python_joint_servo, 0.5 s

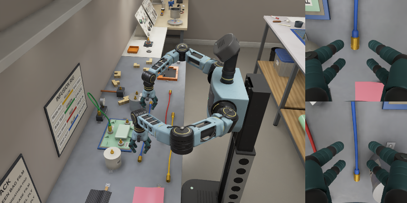R joints 103 41 -112 100 97 -76 54, 485 -174 982, 0 -2 -100, 100 2 0, 39, tips 19 -27 131, 19 28 131, -19 27 131, -19 -27 131. L joints 103 50 -111 103 -85 78 -127, 477 218 983, 0 1 -100, -100 -3 0, 38, tips 18 27 131, 19 -27 131, -19 -27 131, -19 27 131. Torso joints 747. Base. Camera 292 1193 1986, 10 -81 -57, -99 -12 0
right.servo_j([1.804, 0.722, -1.958, 1.737, 1.697, -1.328, 0.948])
right.gripper.move(0.039)
right.move_thumb(0.019, -0.027, 0.131)
right.move_index(0.019, 0.028, 0.131)
right.move_middle(-0.019, 0.027, 0.131)
right.move_ring(-0.019, -0.027, 0.131)
left.servo_j([1.795, 0.869, -1.941, 1.797, -1.485, 1.355, -2.223])
left.gripper.move(0.038)
left.move_thumb(0.018, 0.027, 0.131)
left.move_index(0.019, -0.027, 0.131)
left.move_middle(-0.019, -0.027, 0.131)
left.move_ring(-0.019, 0.027, 0.131)
torso.move(0.747)
base.move(0.000, 0.000, 0.000)

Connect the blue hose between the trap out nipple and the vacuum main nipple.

right.servo_j([1.804, 0.722, -1.958, 1.739, 1.696, -1.327, 0.949])
right.gripper.move(0.038)
right.move_index(0.019, 0.027, 0.131)
right.move_ring(-0.019, -0.028, 0.131)
left.servo_j([1.683, 0.779, -1.974, 1.734, -1.561, 1.260, -2.187])
left.gripper.move(0.039)
left.move_middle(-0.019, -0.028, 0.131)
